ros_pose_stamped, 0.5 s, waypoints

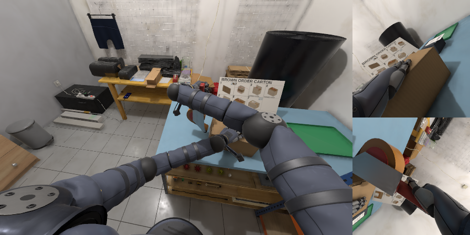R 669 2 1073, 28 -94 -22, 92 32 -22, 0, tips 66 96 78, 22 47 82, 5 45 77, -11 42 71, -29 46 69. L 605 -158 837, 36 -23 -90, -78 45 -43, 30, tips 55 -105 74, 26 -145 96, 4 -155 100, -18 -147 96, -40 -124 84. Base. Head 17 43. Camera 128 25 1398, 70 22 -68, 30 -96 0
right_pose: {position: {x: 0.6689, y: 0.0021, z: 1.0732}, orientation: {x: 0.393, y: 0.674, z: -0.429, w: 0.456}}
right_gripper: {position: 0.0000}
right_thumb: {thumb_x: 0.0657, thumb_y: 0.0957, thumb_z: 0.0785}
right_index: {index_x: 0.0218, index_y: 0.0475, index_z: 0.0825}
right_middle: {middle_x: 0.0051, middle_y: 0.0449, middle_z: 0.0770}
right_ring: {ring_x: -0.0115, ring_y: 0.0420, ring_z: 0.0711}
right_little: {little_x: -0.0291, little_y: 0.0463, little_z: 0.0688}
left_pose: {position: {x: 0.6051, y: -0.1577, z: 0.8367}, orientation: {x: -0.484, y: 0.847, z: -0.195, w: 0.102}}
left_gripper: {position: 0.0303}
left_thumb: {thumb_x: 0.0548, thumb_y: -0.1045, thumb_z: 0.0741}
left_index: {index_x: 0.0265, index_y: -0.1446, index_z: 0.0955}
left_middle: {middle_x: 0.0043, middle_y: -0.1551, middle_z: 0.0997}
left_ring: {ring_x: -0.0178, ring_y: -0.1466, ring_z: 0.0955}
left_little: {little_x: -0.0403, little_y: -0.1237, little_z: 0.0835}
base: {forward: 0.0000, left: 0.0000, turn_left: 0.000}
head: {pan: 0.300, tilt: 0.749}

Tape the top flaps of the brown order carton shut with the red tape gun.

right_pose: {position: {x: 0.6656, y: -0.0098, z: 1.0755}, orientation: {x: 0.388, y: 0.671, z: -0.435, w: 0.458}}
right_thumb: {thumb_x: 0.0644, thumb_y: 0.0954, thumb_z: 0.0793}
right_index: {index_x: 0.0218, index_y: 0.0461, index_z: 0.0780}
right_middle: {middle_x: 0.0051, middle_y: 0.0457, middle_z: 0.0725}
right_ring: {ring_x: -0.0115, ring_y: 0.0424, ring_z: 0.0672}
right_little: {little_x: -0.0291, little_y: 0.0462, little_z: 0.0675}
left_pose: {position: {x: 0.6029, y: -0.1554, z: 0.8238}, orientation: {x: -0.483, y: 0.852, z: -0.178, w: 0.098}}
left_gripper: {position: 0.0281}
left_thumb: {thumb_x: 0.0587, thumb_y: -0.1006, thumb_z: 0.0780}
left_index: {index_x: 0.0280, index_y: -0.1391, index_z: 0.1015}
left_middle: {middle_x: 0.0046, middle_y: -0.1485, middle_z: 0.1076}
left_ring: {ring_x: -0.0169, ring_y: -0.1415, ring_z: 0.1017}
left_little: {little_x: -0.0403, little_y: -0.1231, little_z: 0.0848}
base: {forward: -0.0001, left: 0.0000, turn_left: 0.000}
head: {pan: 0.298, tilt: 0.749}
